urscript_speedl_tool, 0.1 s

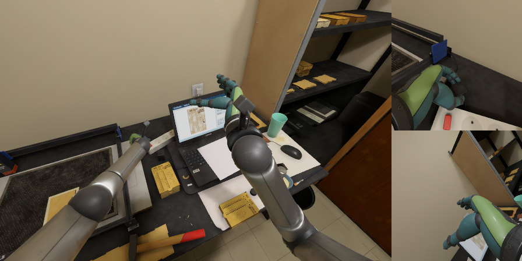R 34 228 407, -71 9 69, 66 -24 71, 96, tips 15 -12 123, 21 106 124, 4 106 125, -13 107 122, -28 104 102. L -291 669 645, 21 73 65, 95 0 -31, 35, tips 15 -22 124, 23 -73 125, 6 -71 125, -10 -40 63, -21 -39 56. Camera 697, 0 68 73, 100 0 0

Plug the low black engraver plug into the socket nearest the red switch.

speedl(in_tool([0.000, 0.000, 0.000, 0.00, 0.00, 0.00]), a=5) # right
rq_move(0) # right
set_thumb([0.000, 0.000, 0.000]) # right
set_index([0.000, 0.000, 0.000]) # right
set_middle([0.000, 0.000, 0.000]) # right
set_ring([0.000, 0.000, 0.000]) # right
set_little([0.000, 0.000, 0.000]) # right
speedl(in_tool([0.049, 0.001, -0.051, 0.00, 0.00, 0.00]), a=5) # left
rq_move(202) # left
set_thumb([0.000, 0.000, 0.000]) # left
set_index([0.000, 0.000, 0.000]) # left
set_middle([0.000, 0.000, 0.000]) # left
set_ring([0.000, 0.000, 0.000]) # left
set_little([-0.003, 0.000, -0.009]) # left
